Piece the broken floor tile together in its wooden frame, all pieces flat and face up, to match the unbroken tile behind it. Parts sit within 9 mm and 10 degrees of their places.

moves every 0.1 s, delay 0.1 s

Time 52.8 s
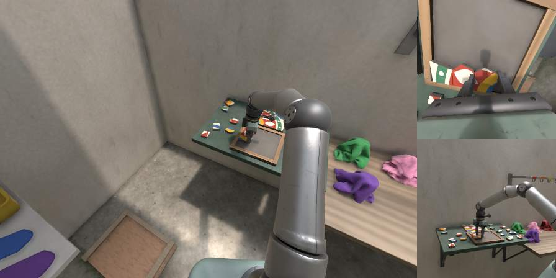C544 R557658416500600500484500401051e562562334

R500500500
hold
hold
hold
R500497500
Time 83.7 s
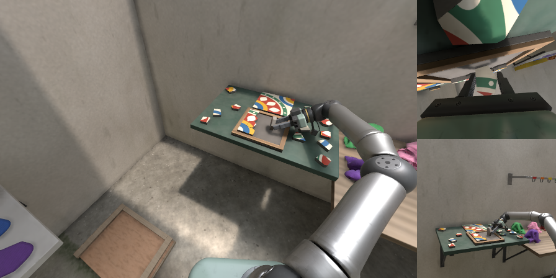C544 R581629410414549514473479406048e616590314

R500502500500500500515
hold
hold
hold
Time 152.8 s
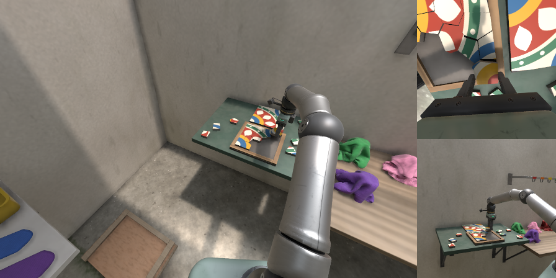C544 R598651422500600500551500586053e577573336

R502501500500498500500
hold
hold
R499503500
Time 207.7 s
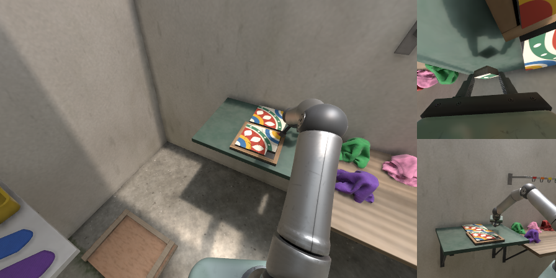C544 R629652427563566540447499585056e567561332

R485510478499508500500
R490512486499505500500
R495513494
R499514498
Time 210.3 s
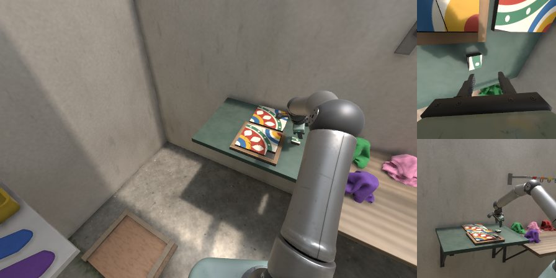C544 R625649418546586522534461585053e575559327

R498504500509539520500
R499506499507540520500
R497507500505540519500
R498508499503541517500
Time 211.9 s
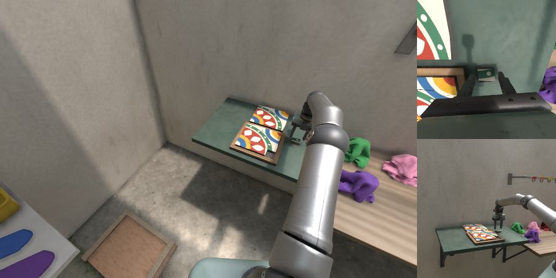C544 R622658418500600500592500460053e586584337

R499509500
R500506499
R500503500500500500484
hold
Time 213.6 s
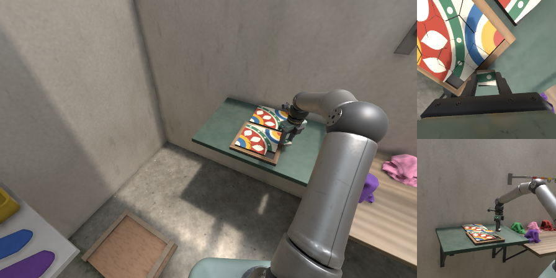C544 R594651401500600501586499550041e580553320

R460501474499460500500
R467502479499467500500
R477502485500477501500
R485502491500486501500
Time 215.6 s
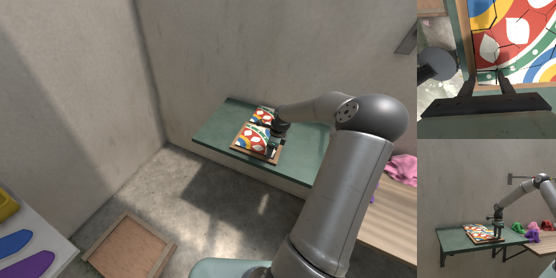C544 R578658391500600500545500589047e579548316

hold
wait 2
R500498500
R500494501
R500488505
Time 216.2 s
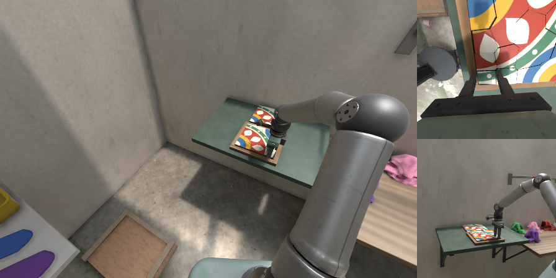C544 R578656391500600500545500589047e578548315

R498482511500500500540
R496470520500500500540
R495459528500500500540
R495453531500500500524
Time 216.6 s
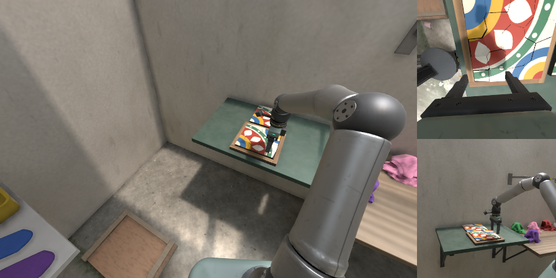C544 R577643399500600500546500589095e576548317

R495454531
R496459528
R497466523
R498476517
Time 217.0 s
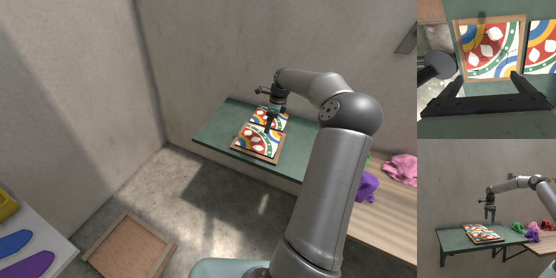C544 R575627410500600500545500589109e573550321

R499485511
R499494505
hold
hold
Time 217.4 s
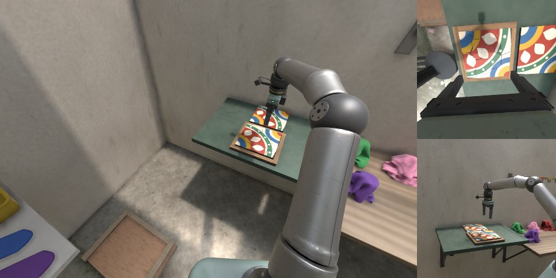C544 R575621414500600500546500589109e571553324

hold
hold
hold
hold
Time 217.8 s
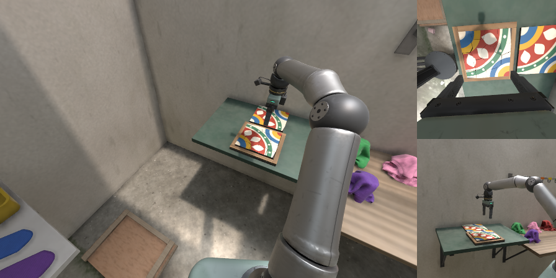C544 R575621414500600500546500589109e571553324

hold
hold
hold
hold
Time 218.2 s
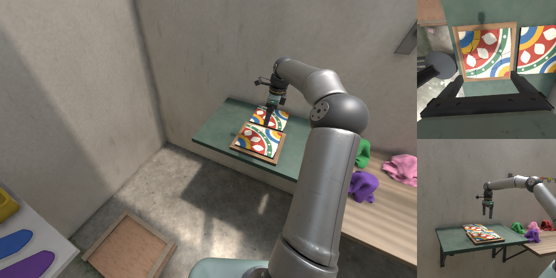C544 R575621414500600500546500589109e571553324

done
